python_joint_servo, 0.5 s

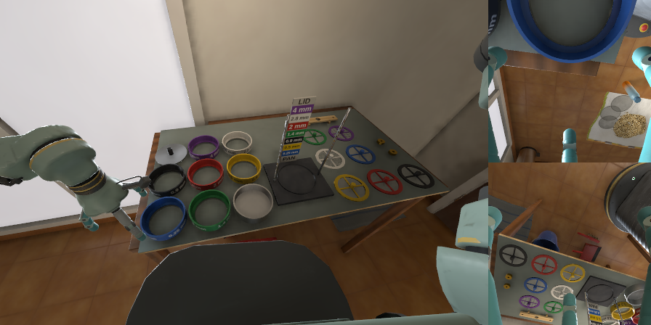R joints 118 20 62 103 17 124 -85, 172 -581 323, -1 0 -100, 0 100 0, 142, tips 0 -82 147, 71 41 147, -71 41 147. L joints 104 67 -106 136 -120 101 -96, 340 300 88, 0 0 -100, -69 -72 1, 138, tips 0 77 146, 67 -38 146, -67 -38 146. Torso joints 322. Base. Head -3 47. Camera 106 1 537, 68 -4 -73, -6 -100 0
right.servo_j([2.061, 0.349, 1.081, 1.794, 0.294, 2.163, -1.488])
right.gripper.move(0.142)
right.move_thumb(0.000, -0.082, 0.147)
right.move_index(0.071, 0.041, 0.147)
right.move_middle(-0.071, 0.041, 0.147)
left.servo_j([1.809, 1.171, -1.855, 2.379, -2.097, 1.758, -1.681])
left.gripper.move(0.138)
left.move_thumb(0.000, 0.077, 0.146)
left.move_index(0.067, -0.038, 0.146)
left.move_middle(-0.067, -0.038, 0.146)
torso.move(0.322)
base.move(0.000, 0.000, 0.000)
head.move(-0.056, 0.816)

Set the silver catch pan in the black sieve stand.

right.servo_j([2.060, 0.347, 1.081, 1.795, 0.293, 2.165, -1.487])
left.servo_j([1.809, 1.170, -1.856, 2.374, -2.097, 1.757, -1.684])
left.move_index(0.066, -0.038, 0.147)
left.move_middle(-0.066, -0.038, 0.147)
base.move(-0.001, 0.001, 0.007)
